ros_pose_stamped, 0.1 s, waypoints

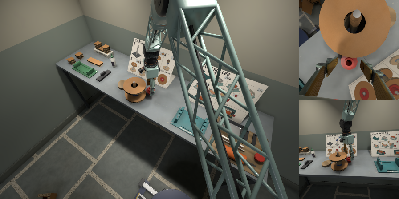R 641 634 65, 0 0 -100, 71 71 0, 97. Base. Camera 42 250 864, 50 33 -80, 55 -84 0
pose: {position: {x: 0.6410, y: 0.6344, z: 0.0646}, orientation: {x: 0.384, y: 0.923, z: -0.001, w: 0.001}}
gripper: {position: 0.0967}
base: {forward: 0.0000, left: 0.0000, turn_left: 0.000}

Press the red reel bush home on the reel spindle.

pose: {position: {x: 0.6410, y: 0.6344, z: 0.0642}, orientation: {x: 0.385, y: 0.923, z: 0.000, w: 0.000}}
gripper: {position: 0.0802}
base: {forward: 0.0000, left: -0.0005, turn_left: 0.000}
